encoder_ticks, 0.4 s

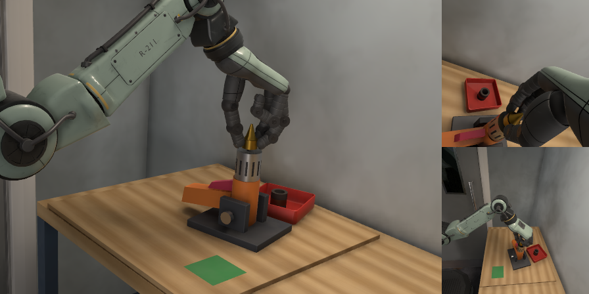R joints 1 31 96 -13 -92 19, 739 -35 183, 0 1 -100, 92 -40 0, 18, tips 19 36 148, 31 73 150, 7 73 149, -13 52 67. Torso joints 729. Camera 24 -684 450, 68 68 -29, 72 -69 8
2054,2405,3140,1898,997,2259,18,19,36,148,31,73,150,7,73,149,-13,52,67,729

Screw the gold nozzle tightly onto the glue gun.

1975,2479,2999,1648,869,2674,3,21,48,145,30,67,148,7,68,147,-13,51,67,729
